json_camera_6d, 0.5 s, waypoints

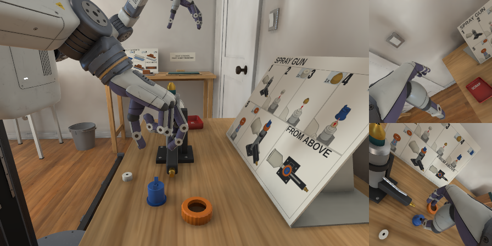R -53 35 408, 1 95 31, 100 -2 3, 41, tips 15 19 124, 24 75 126, 7 75 125, -10 40 65, -21 39 59. L -1 -385 848, 1 95 31, -100 2 -3, 96, tips 15 12 123, 21 -106 124, 4 -106 125, -13 -107 122, -28 -104 102. Camera 276, -1 -95 -31
{"right": {"position": [-0.053, 0.035, 0.408], "rotation": [-0.035, -0.312, 0.949, 0.999, -0.021, 0.030], "gripper": 0.041, "thumb": [0.015, 0.019, 0.124], "index": [0.024, 0.075, 0.126], "middle": [0.007, 0.075, 0.125], "ring": [-0.010, 0.040, 0.065], "little": [-0.021, 0.039, 0.059]}, "left": {"position": [-0.001, -0.385, 0.848], "rotation": [0.036, 0.310, -0.950, -0.999, 0.018, -0.032], "gripper": 0.096, "thumb": [0.015, 0.012, 0.123], "index": [0.021, -0.106, 0.124], "middle": [0.004, -0.106, 0.125], "ring": [-0.013, -0.107, 0.122], "little": [-0.028, -0.104, 0.102]}}

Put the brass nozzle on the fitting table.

{"right": {"position": [-0.037, -0.120, 0.510], "rotation": [-0.035, -0.311, 0.950, 0.999, -0.018, 0.031], "gripper": 0.041, "thumb": [0.015, 0.018, 0.125], "index": [0.024, 0.075, 0.126], "middle": [0.007, 0.075, 0.125], "ring": [-0.010, 0.040, 0.066], "little": [-0.021, 0.039, 0.059]}, "left": {"position": [-0.001, -0.385, 0.848], "rotation": [0.036, 0.310, -0.950, -0.999, 0.018, -0.032], "gripper": 0.096, "thumb": [0.015, 0.012, 0.123], "index": [0.021, -0.106, 0.124], "middle": [0.004, -0.106, 0.125], "ring": [-0.013, -0.107, 0.122], "little": [-0.028, -0.104, 0.102]}}
